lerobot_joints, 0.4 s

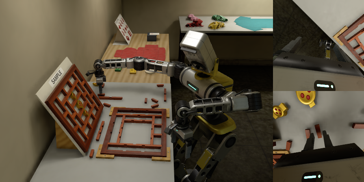R joints 91 53 -95 31 -86 89 -5, 500 -580 47, 0 0 -100, -31 -95 0, 29. L joints -27 125 30 100 120 -83 26, 412 351 179, 0 0 -100, 0 -100 0, 110. Torso joints 344. Base. Camera 1000 1195 1028, -36 -80 -48, -91 42 -2
{"right_j1.pos": 91.3, "right_j2.pos": 53.4, "right_j3.pos": -94.9, "right_j4.pos": 30.6, "right_j5.pos": -86.4, "right_j6.pos": 88.9, "right_j7.pos": -4.9, "right_grip.pos": 26, "left_j1.pos": -26.6, "left_j2.pos": 125.2, "left_j3.pos": 29.9, "left_j4.pos": 100.4, "left_j5.pos": 120.4, "left_j6.pos": -83.3, "left_j7.pos": 25.7, "left_grip.pos": 100, "t1.pos": 344.5, "forward.pos": 0.0, "left.pos": 0.0, "turn_left.pos": 0.0}

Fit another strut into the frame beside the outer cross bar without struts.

{"right_j1.pos": 88.2, "right_j2.pos": 53.2, "right_j3.pos": -94.5, "right_j4.pos": 30.4, "right_j5.pos": -85.5, "right_j6.pos": 86.1, "right_j7.pos": -5.0, "right_grip.pos": 26, "left_j1.pos": -26.6, "left_j2.pos": 125.2, "left_j3.pos": 29.9, "left_j4.pos": 100.4, "left_j5.pos": 120.4, "left_j6.pos": -83.3, "left_j7.pos": 25.7, "left_grip.pos": 100, "t1.pos": 344.5, "forward.pos": -0.2, "left.pos": 0.0, "turn_left.pos": 0.0}
